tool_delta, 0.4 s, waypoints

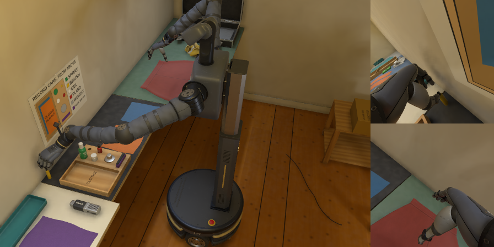R -166 1109 1956, 0 100 0, -97 0 24, 96, tips 15 -12 123, 21 106 124, 4 106 125, -13 107 122, -28 104 102. L -677 1244 1135, -32 94 -5, 64 26 72, 14, tips 15 -26 124, 15 -67 125, 6 -44 74, -10 -40 66, -22 -39 60. Base. Camera 1343, 1 65 76, 100 -1 0

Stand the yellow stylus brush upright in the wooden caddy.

R500500500 L492513542500500501501t500500500i500500500m500500499r500500499l500500500 B500500500
